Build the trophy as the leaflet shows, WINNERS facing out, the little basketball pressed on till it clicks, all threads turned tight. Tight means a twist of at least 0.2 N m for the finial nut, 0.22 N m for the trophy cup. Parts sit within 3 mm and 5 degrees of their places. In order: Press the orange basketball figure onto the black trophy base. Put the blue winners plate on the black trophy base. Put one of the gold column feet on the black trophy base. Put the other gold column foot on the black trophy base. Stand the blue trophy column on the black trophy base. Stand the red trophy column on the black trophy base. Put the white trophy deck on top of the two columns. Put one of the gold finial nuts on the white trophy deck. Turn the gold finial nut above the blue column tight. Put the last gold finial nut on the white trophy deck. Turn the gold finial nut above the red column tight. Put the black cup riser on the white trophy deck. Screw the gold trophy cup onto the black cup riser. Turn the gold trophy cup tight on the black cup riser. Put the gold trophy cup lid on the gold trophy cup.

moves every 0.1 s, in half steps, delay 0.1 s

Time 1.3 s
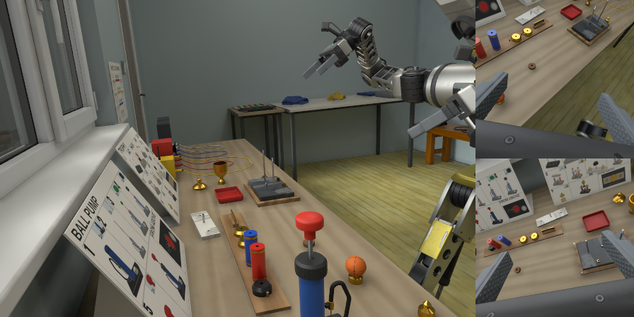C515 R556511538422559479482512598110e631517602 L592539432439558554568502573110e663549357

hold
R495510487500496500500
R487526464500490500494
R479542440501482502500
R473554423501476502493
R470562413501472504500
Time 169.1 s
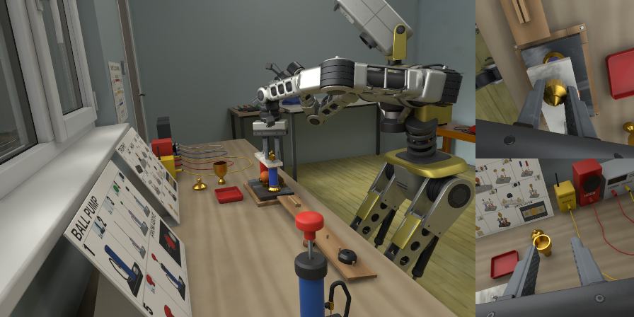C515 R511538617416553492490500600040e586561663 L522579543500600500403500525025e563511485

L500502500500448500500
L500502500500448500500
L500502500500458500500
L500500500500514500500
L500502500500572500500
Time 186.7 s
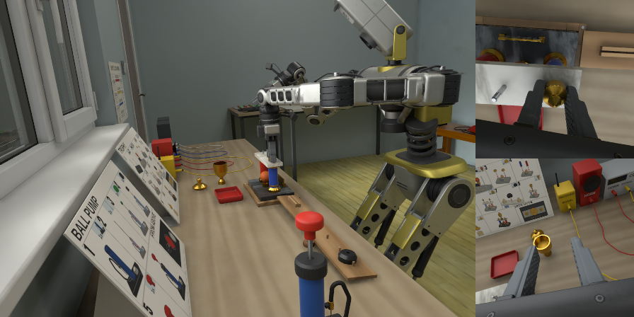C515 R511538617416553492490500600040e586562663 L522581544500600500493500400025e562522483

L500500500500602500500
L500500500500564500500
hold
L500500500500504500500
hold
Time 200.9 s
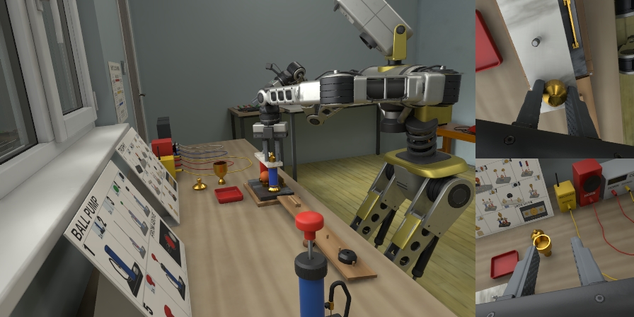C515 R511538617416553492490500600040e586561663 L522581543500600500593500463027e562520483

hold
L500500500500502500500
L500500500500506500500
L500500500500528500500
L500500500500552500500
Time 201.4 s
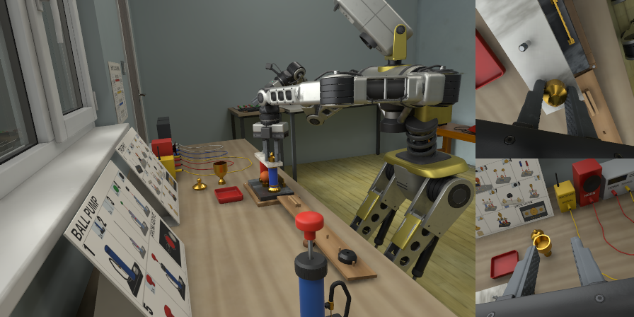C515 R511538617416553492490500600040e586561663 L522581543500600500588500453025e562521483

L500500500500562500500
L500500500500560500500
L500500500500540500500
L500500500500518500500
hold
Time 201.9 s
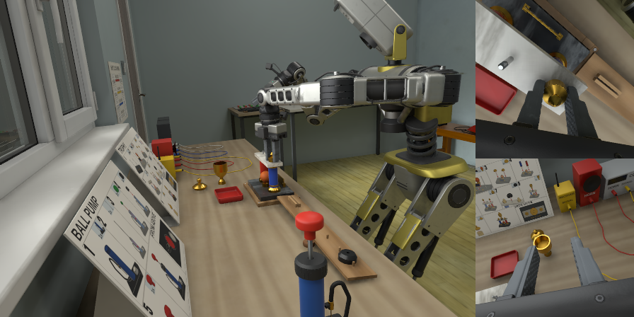C515 R511538617416553492490500600040e586561663 L522581543500600500559500419026e562521483

hold
L502500499500502500511
hold
hold
hold
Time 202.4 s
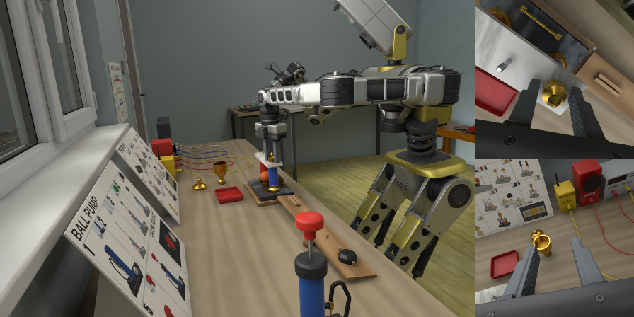C515 R511538617416553492490500600040e586561663 L523581543500600500557500418036e562521483

L498500501500494500500
L498500501500456500500
L500500500500414500500e501486502
L500498500500394500500
L501496502500390500500
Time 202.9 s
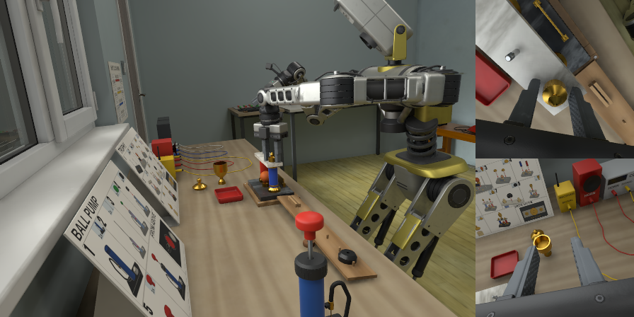C515 R511538617416553492490500600040e586562663 L522581543500600500580500440036e562520483

L500498500500390500500
L500500500500390500500
L500498500500390500500
L500498500500396500500
L500498500500434500500
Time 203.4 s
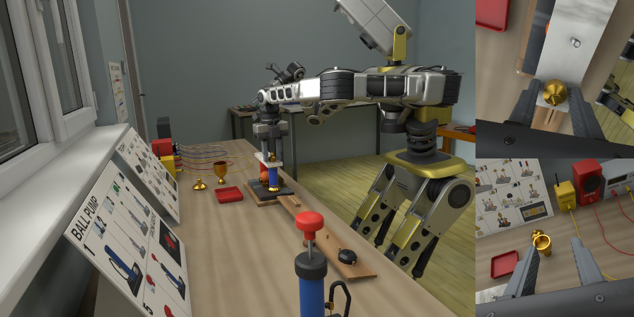C515 R511538617416553492490500600040e586562663 L522580543500600500593500537036e562518484

hold
L500500500
hold
R500504500499502498500 L500496500
R501518496493508492500 L502474499
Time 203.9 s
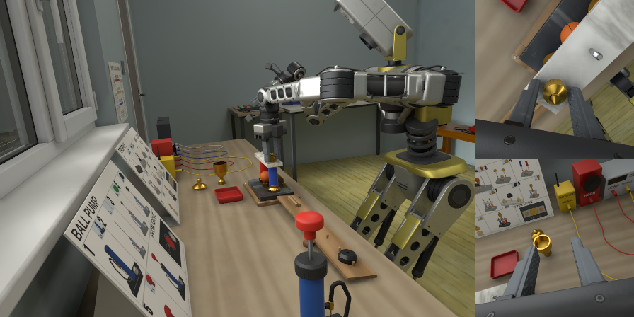C515 R511539617416553492490500600040e586562663 L522580543500600500578500562036e562518484

R502532489484516484503 L504452494501500502503
R504540486478520480500 L521460469503496508500
R503544484478520478500e488500491 L541484441506492513503
R503544484479520478500e492488501 L554508424508488516500
R505544485479520478500e493484505 L559520420508488518500
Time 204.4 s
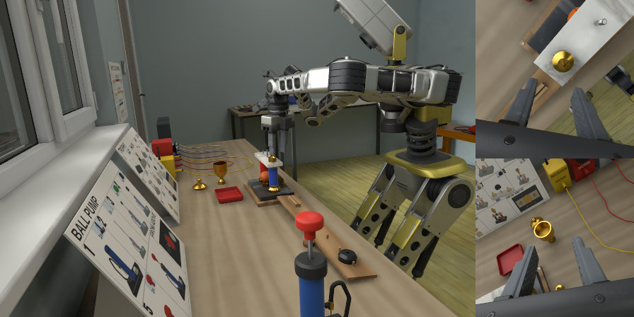C515 R512548614424565495507516598043e583562660 L528573535493600503576503565042e565512473

R505544485478522478500e492488503 L561526419508488518500
R503542484480522479503e489490500 L560526418510488516505
R503544484482522479500e489490500 L557526414510488516500
R504544486482524479500e489492498 L554528411510488518503
R504544486483526481500e488494496 L549528411510488518500
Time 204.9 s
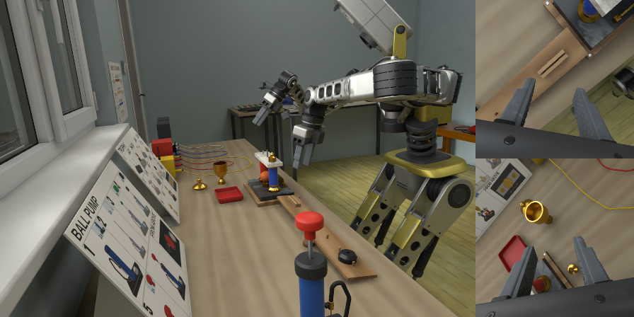C515 R513560610437578496532530590046e581559661 L544580512475596510566509574050e583514443

R505544485485526480500e485496493 L544526408510488516503
R505542485486526479500e484498491 L539526406510490516500
R505542483486526479500e483498489 L537526405510490518503
R505542483486528479500e484498491 L532526402512488517500
R505542485486528479503e486498490 L529526401512488517500
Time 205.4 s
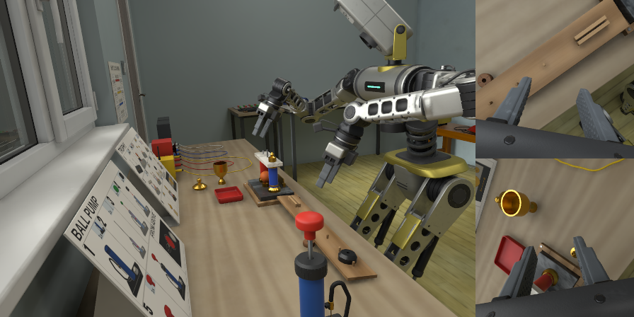C515 R514572606452588498559534574046e577558659 L554587487458589517556511582056e617523423

R504542486486528479500e486500490 L526526400512488517500
R504542486488528479500e486500490 L521524397512490517505
R505542485491528480500e486500490 L515524397514490516500
R505542485493530481500e485500486 L511524397514490516503
R505542485493530481500e485508480 L508524396514490516500
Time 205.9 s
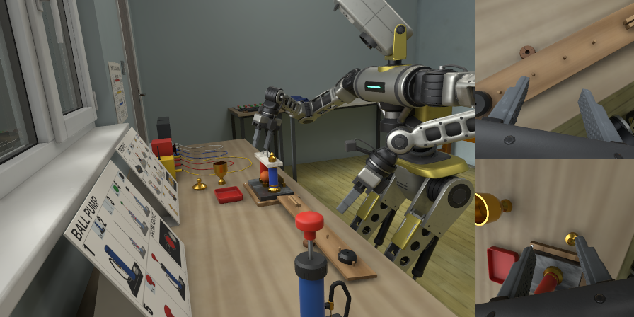C515 R515583602469595499582527551049e573558656 L560593460443579523546508588064e653527422

R504542486495530480500e484510478 L506524394514490516500
R504542486495532480503e483504481 L503522399512492515500
R505540485497532480500e481500483 L502518408512492515503
R505540485497530480500e482498485 L502512434508494512500
R505540485496530482500e484500484 L503508459505496509500
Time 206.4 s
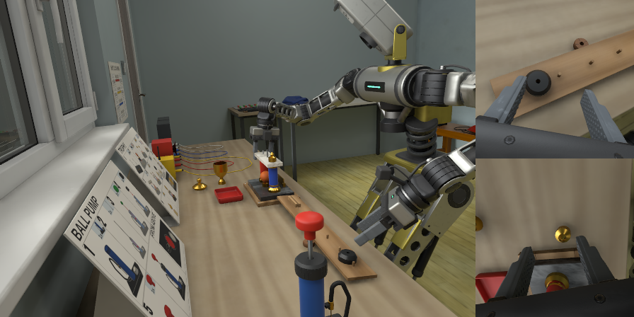C515 R516595598488599501597511523052e569559651 L561599433431567526537502593067e663529425

R504536486497528484500e491506486 L501504478
R504528488497522486500
R502516493499512490500 L499502498
R501508497499506496500
hold
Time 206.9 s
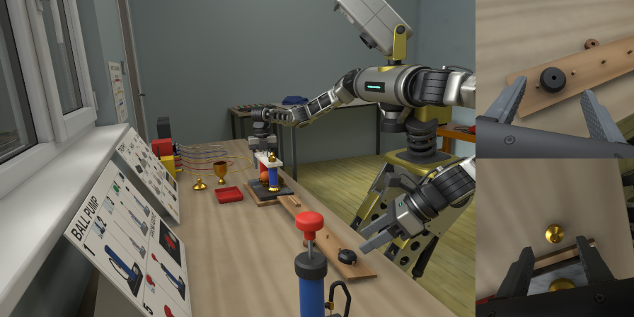C515 R517602596500600500600500505052e566561647 L561600429429565527537502593067e663531426

R500500500
hold
hold
R500520500500500500494
R500542500500500500491
R500550500
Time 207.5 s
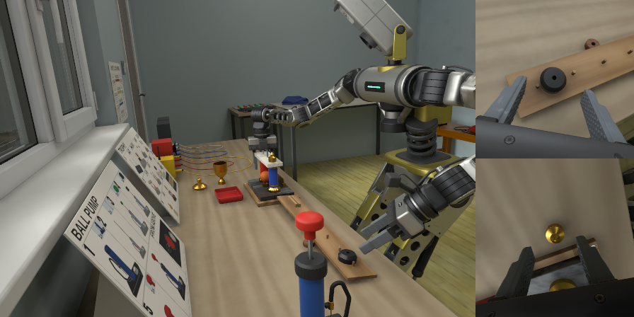C515 R517604595500600500600500503050e566561647 L561600429429565527537502593067e663531426

R500544500
R500536500
R500528500
R501516502
hold
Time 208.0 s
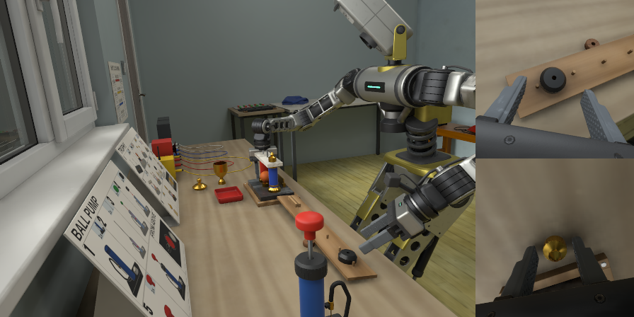C515 R517614595500600499600500503043e568565646 L561600429429565527537502593067e663531426

hold
R500500500500500500460
R500500500500500500460
R500500500500500500463
hold
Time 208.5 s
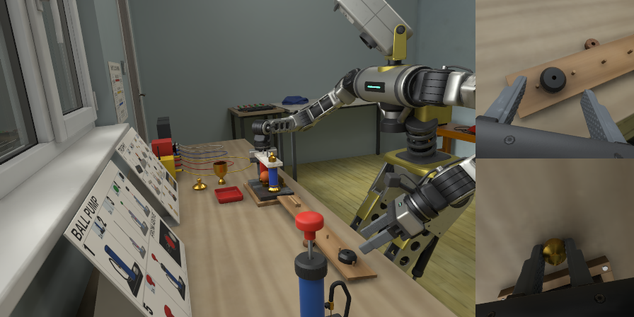C515 R517615596500600500600500503025e568565647 L561600429429565527537502593067e663531426

R500496500
R500484500
R500468500
R500454500
R500446500
R500454500
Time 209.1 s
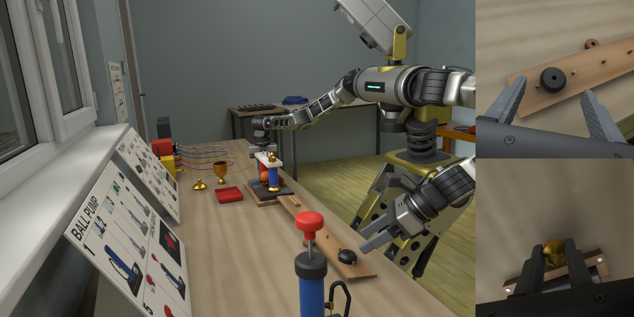C515 R517609596500600500600500503025e567563647 L561600429429565527537502593067e663531426

R500470500
R499484498
R500490500
hold
hold
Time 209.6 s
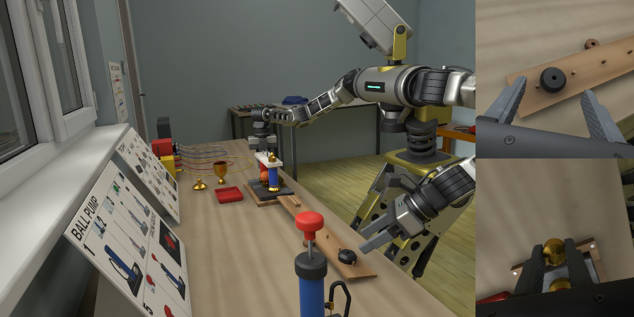C515 R517602596500600500600500503025e566561647 L561600429429565527537502593067e663531426

hold
R500478494500488500500e490484501
R502456489500474500500e480466503
R504442486500468500500e474450505
R504436486500466500500e474446505
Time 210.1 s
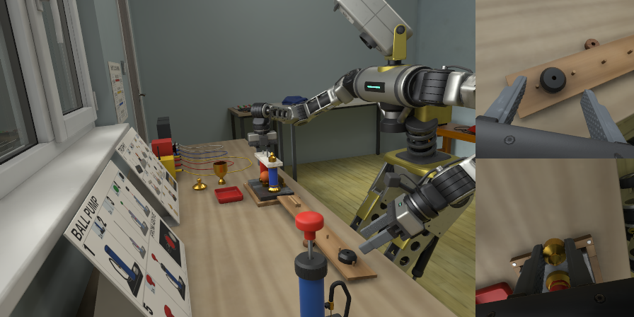C515 R518597594500600500599500513025e564557648 L561600429429565527537502593067e663531426

R501434485500464500500e475444500
R503434484500462500500e477442500
R503434484500462500500e478440497
R502438482500464500500e478444493
R503450471500464500500e478452486
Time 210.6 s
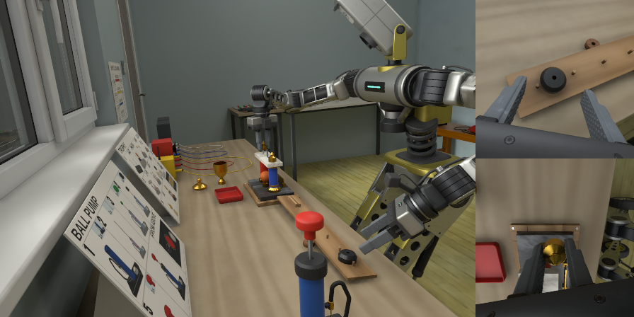C515 R518579590500600500589500545025e557542648 L561600429429565527537502593067e663531426

R507468459499464498500e478464478
R509488448500464500500e477478470
R509504442500466500500e477492464
R508510449500472500500e479500465
R504510463500480500500
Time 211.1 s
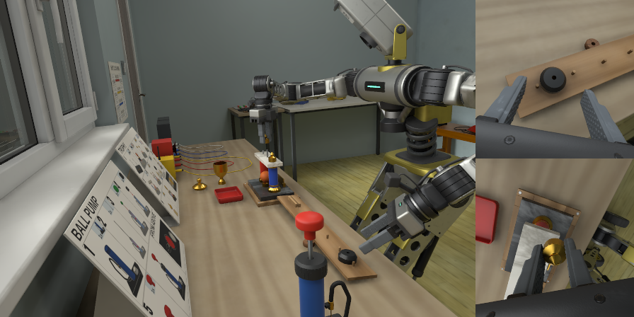C515 R520572579500600500569500572025e551534642 L561600429429565527537502593067e663531426

R504506480498488501500
R501502491
R499502498500498500500
hold
hold
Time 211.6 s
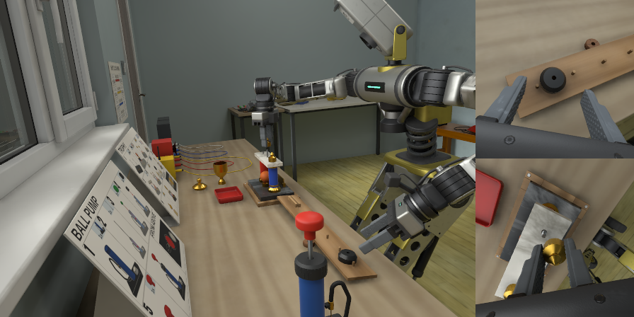C515 R521574573500600500561500579025e549534638 L561600429429565527537502593067e663531426

hold
R487504498
R473510497500502500500
R478514497
R491516499
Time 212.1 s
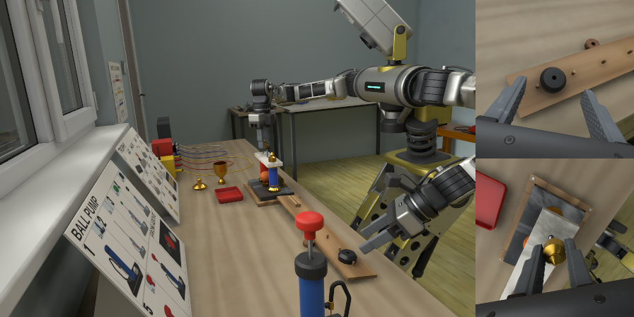C515 R517575573500600500562500579025e548535637 L561600429429565527537502593067e663531426

R498514501
R500512500
hold
R500502500
hold
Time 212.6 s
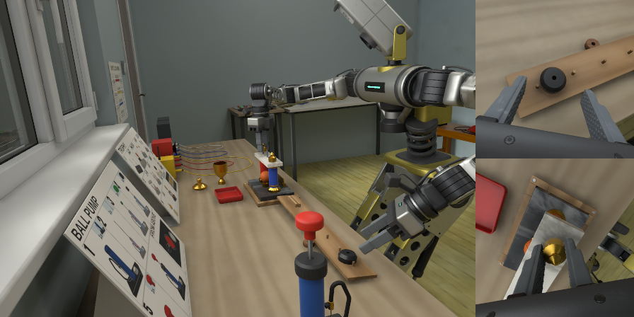C515 R517578573500600500562500579025e548536636 L561600429429565527537502593067e663531426

hold
R500500500500456500500
R500500500500414500500
R500500500500398500500
R500500500500396500500
R500502500500394500500
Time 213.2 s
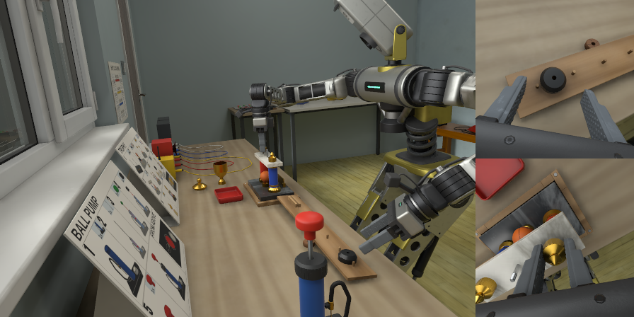C515 R517579573500600500507500600025e548536636 L561600429429565527537502593067e663531426

R500502500500396500500
R500502500500396500500
R500500500500396500500
R500500500500396500500
R500500500500396500500
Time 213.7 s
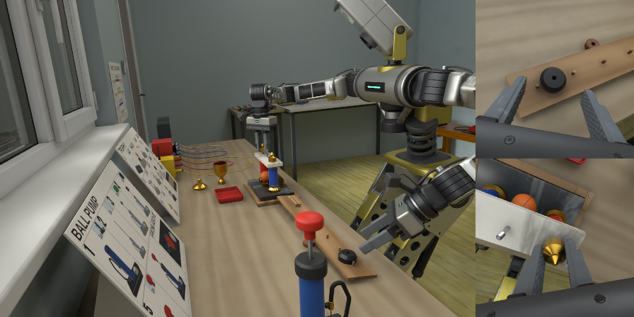C515 R517579573500600500421500561025e548535637 L561600429429565527537502593067e663531426

R500502500500394500500
R500502500500394500500
R500500500500396500500
R500500500500396500500
R500500500500396500500
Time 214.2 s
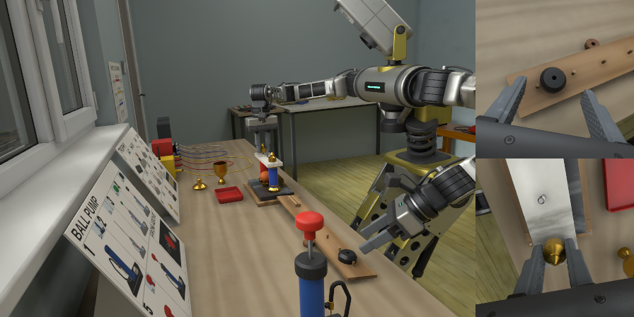C515 R517579573500600500402500478025e548534637 L561600429429565527537502593067e663531426

R500500500500394500500
R500502500500394500500
R500502500500396500500
R500502500500396500500
R500500500500396500500
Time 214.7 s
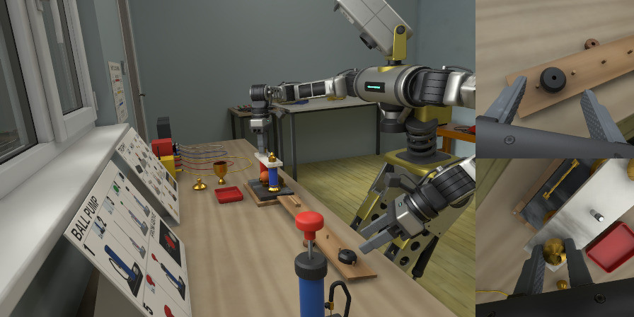C515 R516580573500600500472500404025e548533637 L561600429429565527537502593067e663531426

R500500500500396500500
R502500499502392499500e501492502
R502500499500392500500
R500500500500406500500
R500502500500480500500
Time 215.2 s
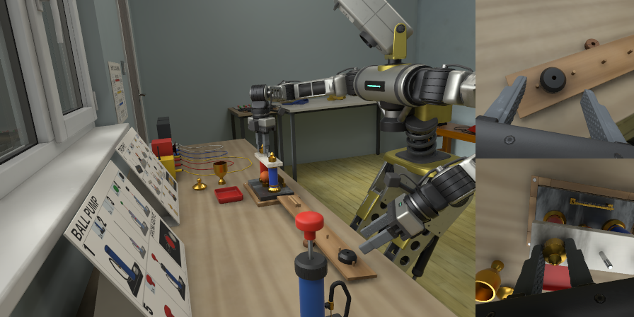C515 R516580573500600499562500422026e548532637 L561600429429565527537502593067e663531426

R500502500500558500500
R500502500500598500500
R500502500500608500500
R500502500500610500500
R500502500500610500500
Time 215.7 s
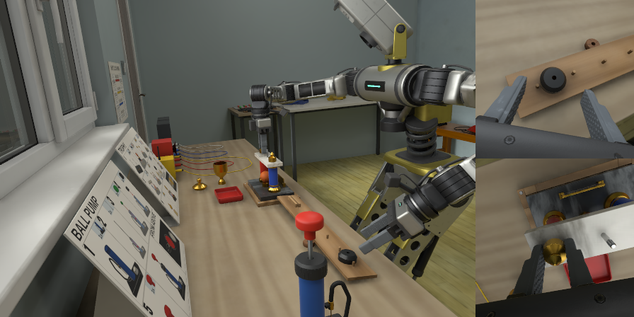C515 R517580573500600500505500400025e548533637 L561600429429565527537502593067e663531426

R500502500500608500500e501500502
R500502500500608500500
R500502500500610500500
R501502502500610500500
R501502502500608500500
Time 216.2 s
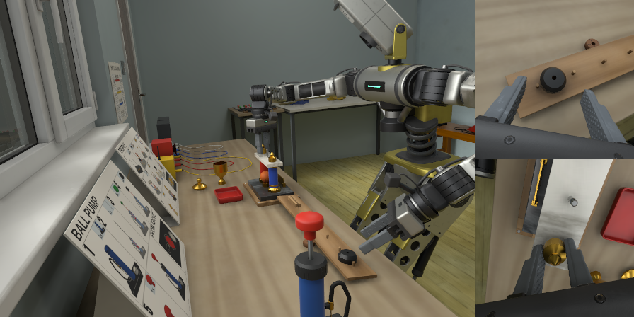C515 R517580573500600500418500443025e548533637 L561600429429565527537502593067e663531426

R501502502500608500500
R501502502500610500500
R501502502500610500500
R501502502500610500500
R503502501500610500500e501500502
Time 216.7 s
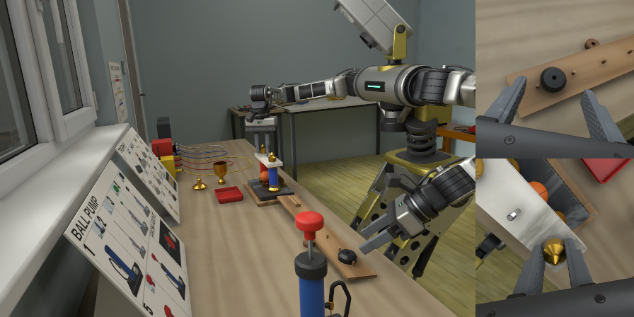C515 R516580573500600500408500540025e548535637 L561600429429565527537502593067e663531426

R503502501500610500500
R503502501500608500500
R503502501500608500500
R503502501499610498500
R503502501499610498500
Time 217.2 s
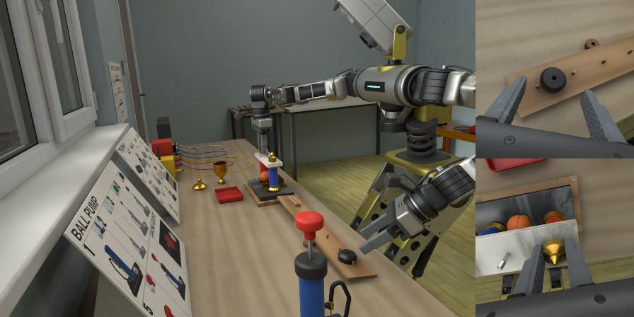C515 R516580573500600500485500599025e548536637 L561600429429565527537502593067e663531426

R503502501500608500500
R502502499500608500500
R502502499499610498500
R502502499499610498500
R502502499500608500500
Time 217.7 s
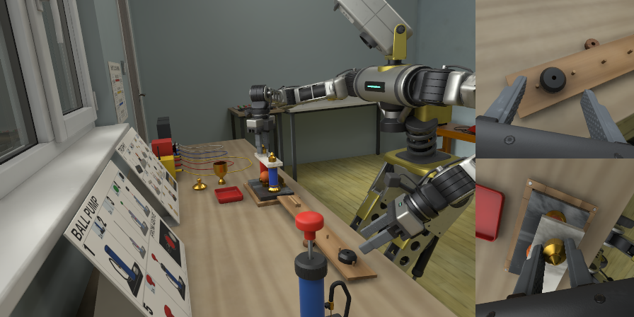C515 R516580573500600500577500564025e549538636 L561600429429565527537502593067e663531426

R502502499500608500500e501502502
R502502499500602500500
R502502499500564500500
R502502499500524500500
hold
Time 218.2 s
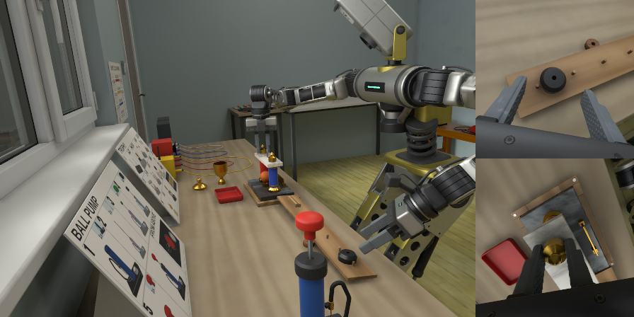C515 R516580573500600500600500491025e549539636 L561600429429565527537502593067e663531426

hold
R502502499500500500511
hold
hold
hold
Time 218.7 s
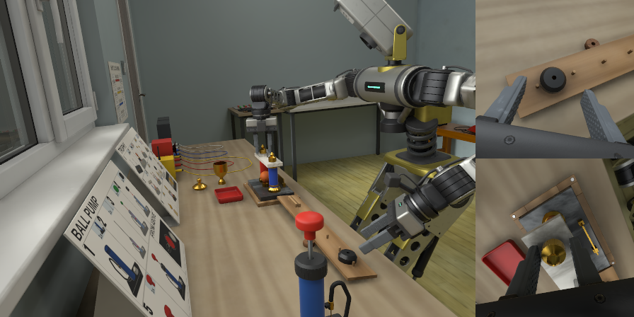C515 R517580573500600500599500490036e549539636 L561600429429565527537502593067e663531426

R498498501498492501500
R498498501500454500500
R500500500500414500500
R500500500500394500500
R500500500500390500500
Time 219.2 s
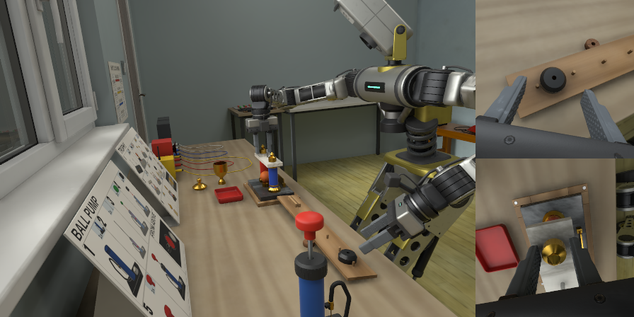C515 R517580573500600500595500532036e549538636 L561600429429565527537502593067e663531426

R500500500500392500500
R500500500500392500500
R500500500500390500500
R500500500500390500500
R500500500500392500500
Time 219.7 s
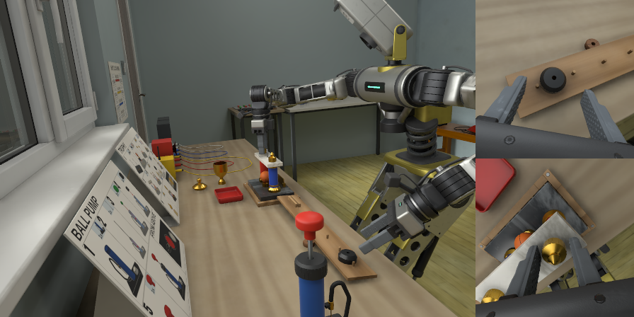C515 R517580573500600500522500597036e549537636 L561600429429565527537502593067e663531426

R498500501500392500500
R498500501500392500500
R500500500500390500500
R500500500500390500500
R500500500500392500500
